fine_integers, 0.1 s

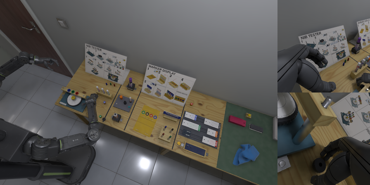R 574 -179 19, 0 -1 -100, 87 49 0, 44, tips 13 10 105, 19 68 106, 5 65 105, -8 34 56, -18 33 50. L 611 96 350, -16 -62 -76, -97 26 0, 41, tips 13 -13 105, 20 -66 106, 5 -66 105, -9 -34 55, -18 -32 50. Base. Camera 165 -775 1382, 41 16 -90, 36 -93 0
57404,-17868,1896,15846,27078,-61,4443,1303,972,10478,1949,6809,10560,524,6540,10535,-821,3366,5574,-1817,3290,5042,61126,9550,35010,15403,-20064,5642,4070,1274,-1254,10455,2003,-6604,10564,532,-6564,10524,-864,-3387,5525,-1828,-3244,4972,0,0,0

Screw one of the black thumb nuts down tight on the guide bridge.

57365,-17822,1589,15848,27070,-58,3697,1303,1372,10478,1949,6309,10560,524,6040,10535,-825,3348,5616,-1806,3290,5052,61130,9550,35004,15401,-20065,5646,4074,1279,-1182,10450,2051,-6629,10573,527,-6603,10513,-869,-3396,5497,-1804,-3246,4960,-8,-2,2
